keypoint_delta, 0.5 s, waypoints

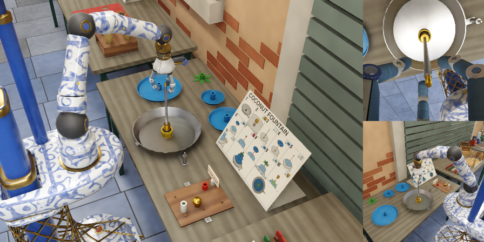R -74 1028 1394, 0 100 -1, -38 -1 -93, 45, tips 0 -29 147, 28 17 147, -25 14 147. Base. Camera 2046, 0 66 75, 100 0 0

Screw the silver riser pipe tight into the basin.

R478520525483506441602476468t500500500i497498500m500501500 B500500500
